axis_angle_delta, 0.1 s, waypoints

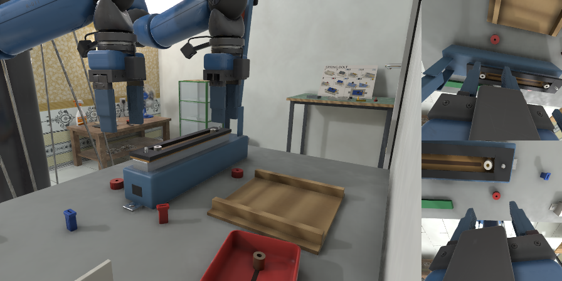R 338 -165 130, 0 0 -100, -15 -99 0, 68. L 511 -52 131, 0 1 -100, -38 -93 -1, 44. Base. Camera 601 -612 224, -20 95 -25, 98 21 1

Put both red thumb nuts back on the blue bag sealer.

right position: -1.8 -1.0 -5.6; rotation: 0.00 0.00 -1.00 13.1
left position: 3.0 -1.5 -5.2; rotation: -0.31 -0.31 0.90 0.6
base: -0.1 0.1 0.0
